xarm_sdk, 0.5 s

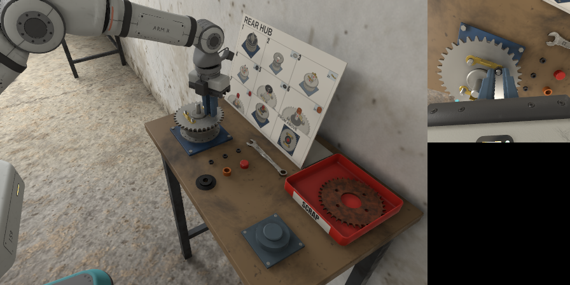R 736 108 96, 0 0 -100, 55 -84 0, 12. Base. Camera 498 -594 605, 25 72 -65, 93 -36 -4
arm.set_servo_cartesian([735.7, 108.4, 95.9, -179.8, 0.1, 33.2])
arm.set_gripper_position(95)
base.move(0.0, 0.0, 0.0)

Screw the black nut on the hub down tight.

arm.set_servo_cartesian([737.3, 108.0, 96.4, -179.8, 0.2, 51.6])
arm.set_gripper_position(211)
base.move(-0.1, 0.0, 0.0)
